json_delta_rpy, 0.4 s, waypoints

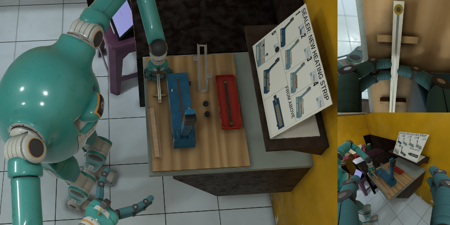R 412 -277 547, 24 93 -30, 97 -26 -4, 126, tips 0 -75 146, 12 74 147, -12 74 147. L 257 385 16, -1 -1 -100, 91 41 -1, 8, tips 0 14 129, 12 -11 130, -12 -10 131. Base. Camera 634 -633 1816, -14 43 -89, 94 34 2

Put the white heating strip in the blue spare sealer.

{"right": {"position": {"x": -0.1, "y": -0.3, "z": 0.2}}, "left": {"position": {"x": 1.6, "y": -1.8, "z": 48.8}, "rotation": {"roll": 0.0, "pitch": 0.0, "yaw": -0.3}, "grip": 0.00, "thumb": {"thumb_x": 0.0, "thumb_y": -3.0, "thumb_z": -0.9}, "index": {"index_x": 0.0, "index_y": 3.1, "index_z": -1.0}, "middle": {"middle_x": 0.0, "middle_y": 3.0, "middle_z": -1.8}}}
